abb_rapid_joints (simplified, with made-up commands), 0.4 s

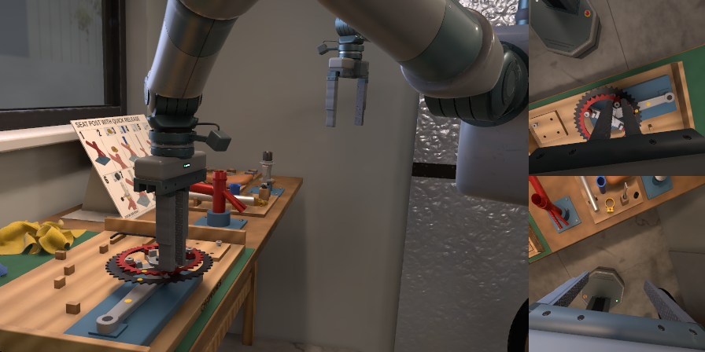R joints 111 32 -91 113 -70 92 -99, 510 -113 1087, 0 0 -100, 0 -100 0, 128. L joints 2 109 -24 121 96 -61 -133, 382 553 895, 0 0 -100, -36 93 0, 20. Torso joints 671. Camera -174 958 1158, 66 -73 -18, -73 -68 4
T_ROB_R: MoveAbsJ [111.1,32.4,-91.0,113.2,-69.6,92.4,-98.8], v10, fine, tool0;
T_ROB_R: g_MoveTo 128.0;
T_ROB_L: MoveAbsJ [1.7,109.0,-24.4,121.2,95.7,-61.2,-133.3], v10, fine, tool0;
T_ROB_L: g_MoveTo 20.2;
Set_torso [670.7];

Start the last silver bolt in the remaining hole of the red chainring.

T_ROB_L: MoveAbsJ [2.3,109.7,-24.3,121.8,96.1,-61.1,-132.0], v10, fine, tool0;
